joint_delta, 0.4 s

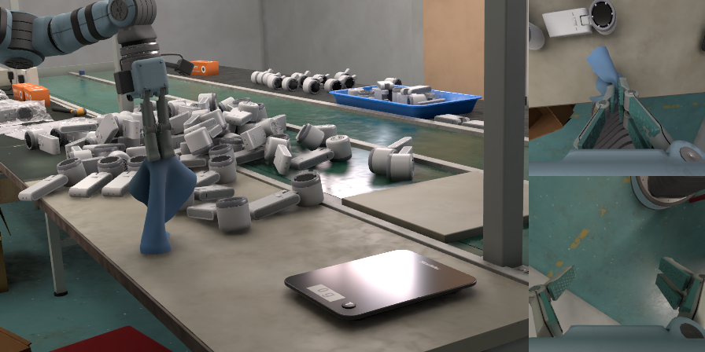R joints 31 24 83 23 -115 -3, 429 -355 863, 0 0 -100, 0 100 0, 120. L joints 7 64 104 68 -95 -123, 349 434 918, 13 -6 -99, 69 -71 14, 4. Torso joints 361. Camera 908 -738 1163, -30 93 -23, 95 29 -6

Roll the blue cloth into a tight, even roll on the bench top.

R500500502500499501500 L583332496358446483496
